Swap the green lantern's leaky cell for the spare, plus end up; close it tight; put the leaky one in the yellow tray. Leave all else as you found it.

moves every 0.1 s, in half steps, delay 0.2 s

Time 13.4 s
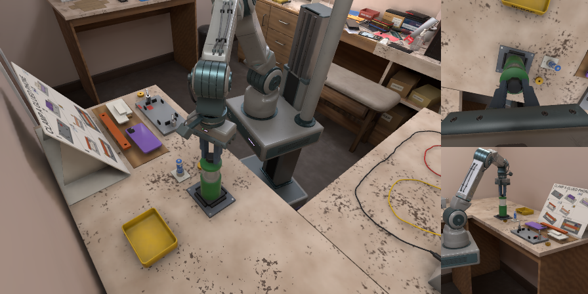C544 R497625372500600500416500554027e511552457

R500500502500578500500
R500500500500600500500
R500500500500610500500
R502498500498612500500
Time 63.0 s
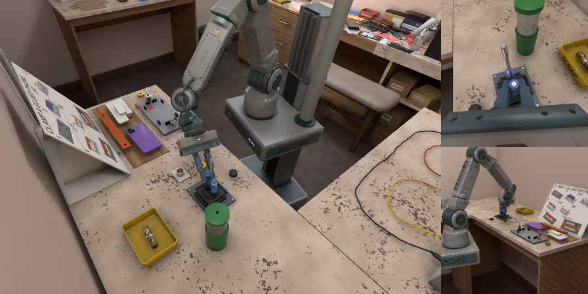C544 R496648372531571436410500457016e520547460

R500510502
R500512500
R500512500e501504488
R500508500
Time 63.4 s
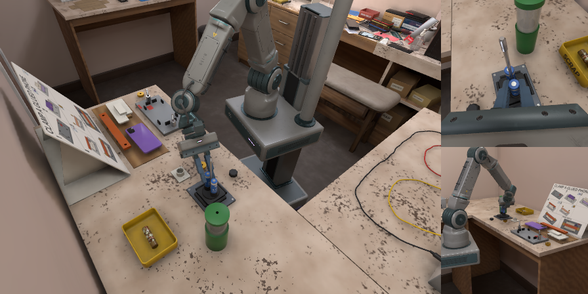C544 R496650373531570436410500456016e519548460

R500500500e498500504
hold
hold
hold
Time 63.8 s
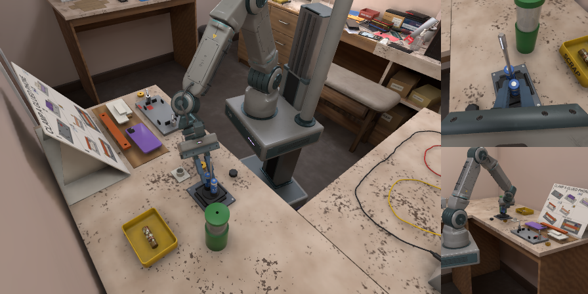C544 R496650372531570436410500456016e519548459

hold
hold
R500500500500500500526
hold
hold
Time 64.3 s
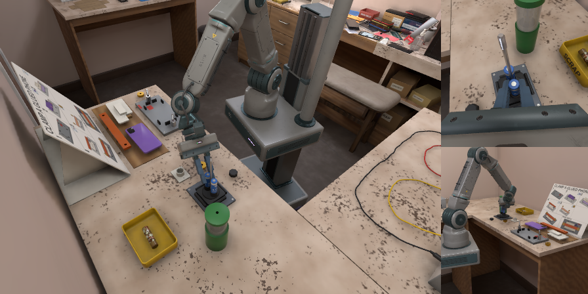C544 R496650372531570436410500457019e518548459

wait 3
R497492508
R494482517
R489468529
R493456539500504500500
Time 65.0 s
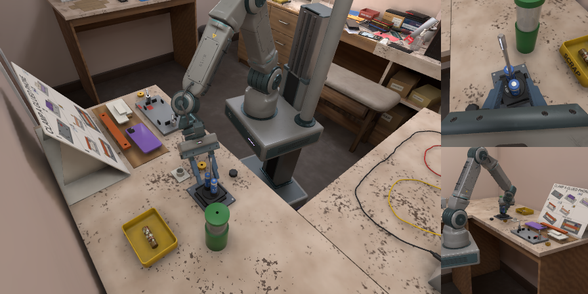C544 R496650373531571436410500456042e519548460

R511444543498516500500
R535436536496528498500
R556432511494542499500
R565434484494552499500
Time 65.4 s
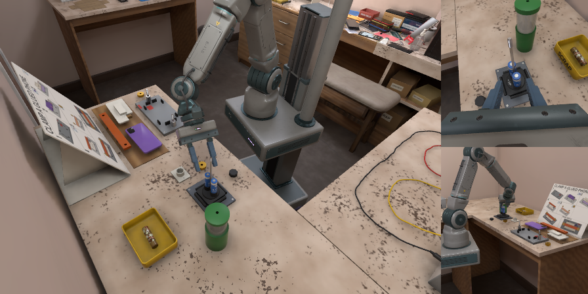C544 R495642380528570434408500461042e524544468

R562442448494556499500
R550454427492556499500
R529474436494540499500
R514490462496522500500
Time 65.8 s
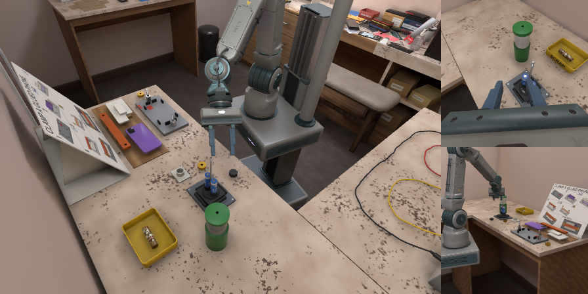C544 R507629378505567426400499493042e540538483

R502496480498512500500
R502498480498510500500
R502498480498510500500
R502500480498510500500
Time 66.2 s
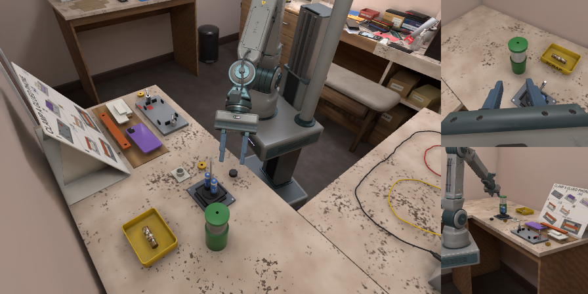C544 R510625368489565425401500514042e542538481

R502502482498510500500e504502481
R504500481498508500500e512502480
R504500481498508500500e520502479
R502500480498510500500e523504477
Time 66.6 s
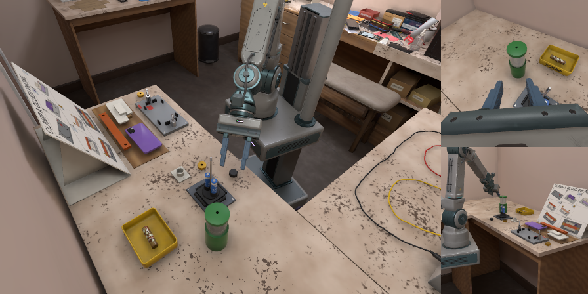C544 R511626364484564425402500521042e541539478

R502500480500510500500e527504477
R504502479500512500500e535506472
R501508476498514500500e552510461
R500512470496516502500e567518452
